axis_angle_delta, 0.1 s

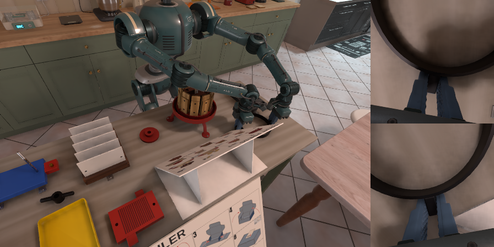R 533 75 14, 0 0 -100, 91 -42 0, 14. L 615 254 12, 0 -1 -100, -91 42 0, 14. Base. Camera 845 -563 677, -52 47 -71, 62 78 6

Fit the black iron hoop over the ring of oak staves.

right position: 0.0 0.0 0.1; rotation: 0.09 -0.23 -0.97 0.1; gripper: 0.0
left position: -0.1 0.0 0.0; rotation: -0.10 0.96 0.26 0.1; gripper: 0.0
base: 0.0 0.0 0.0
